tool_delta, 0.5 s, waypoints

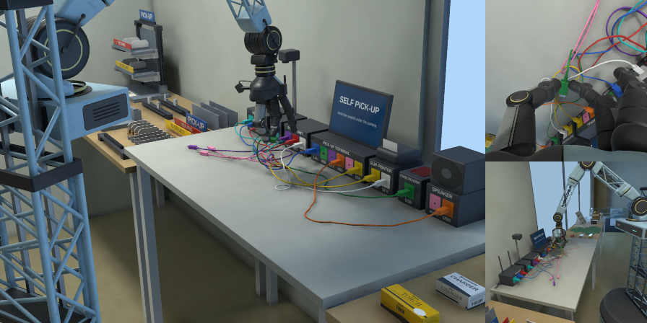R 60 570 1865, 4 100 -5, 53 2 85, 12, tips 0 -21 175, 30 94 176, 0 14 177, -30 94 176. Base. Camera 705, -1 33 94, 100 4 0

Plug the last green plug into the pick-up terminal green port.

R461552535494498397488t500516494i500500500m500480491r500501500 B500500500
